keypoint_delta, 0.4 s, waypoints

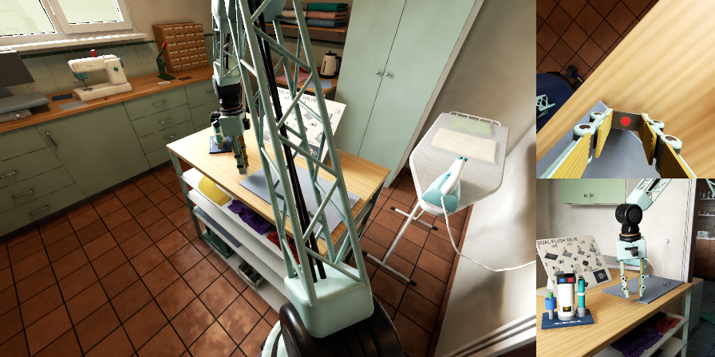R -111 583 799, 12 99 -11, 9 10 99, 47. Camera 642, 0 64 77, 100 0 0

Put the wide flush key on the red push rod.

R483394537480504512502500488
